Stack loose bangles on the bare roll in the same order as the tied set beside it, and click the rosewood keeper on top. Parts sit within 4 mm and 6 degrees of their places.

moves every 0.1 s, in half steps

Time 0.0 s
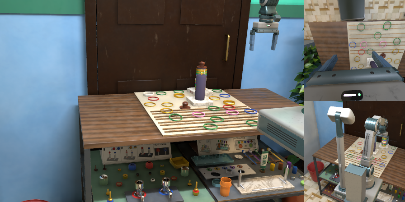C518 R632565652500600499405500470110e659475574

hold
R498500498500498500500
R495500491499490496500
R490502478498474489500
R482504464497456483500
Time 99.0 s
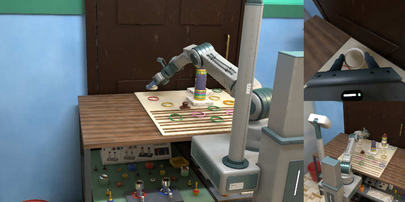C518 R503636733441571539555500584065e559568630

R576422468500476500500
R583430466498472500500
R590434463498468500500
R592438461500466500500
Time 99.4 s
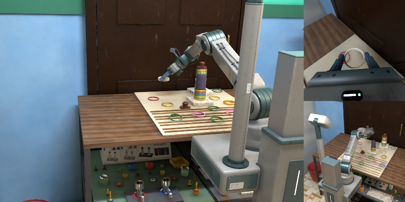C518 R520621726434571526537500593065e569553628

R594442461500464500500
R596444462498464500500
R598448460498464498500
R600452458500466498500
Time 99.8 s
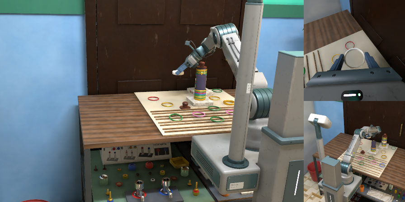C518 R539610718430571509513500599065e581545627

R600456458498468500500
R602460459498472500500e547486498
R602468459498476500500e541484495
R594478461500484500500
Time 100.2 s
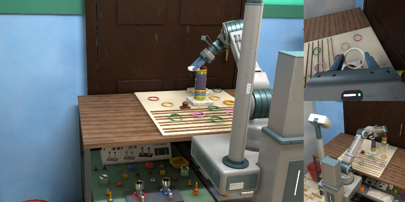C518 R560602709429571496495500600065e591541626

R578492469
R550502482
R524508490
R507514497
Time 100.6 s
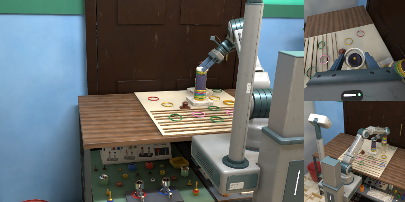C518 R569603706429570495493500600065e596538625

R500518498
R496518499
R496516499
R498512500
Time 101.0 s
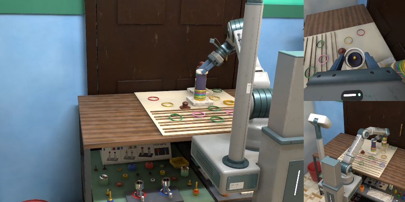C518 R569606706429571495493500600065e596538625

hold
R498502500
hold
hold
hold
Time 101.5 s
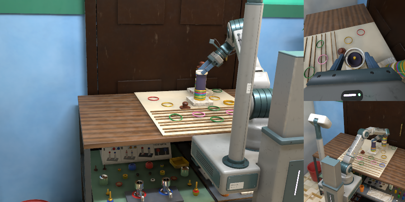C518 R568607706429571495493500600065e595539625

R502506500
R500516500
R500532500
R500546500
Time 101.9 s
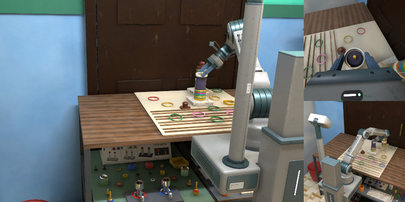C518 R568611706429571495493500600065e595540626

R500562502
R500572502
R500568500
R502554500
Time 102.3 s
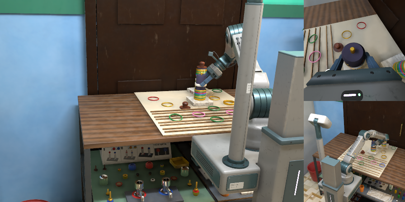C518 R568625706429570495493500600065e596545630

R502536500
R500524500
hold
R500502500
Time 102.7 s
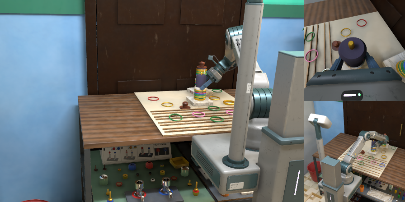C518 R568629706429570495493500600065e596547631

hold
hold
R500502500500500498515
hold
hold
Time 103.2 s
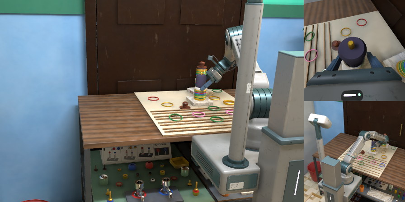C518 R568629706430571495493500600080e595547631

hold
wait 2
R510498502
R524494504500502498500
R547484512499508492500
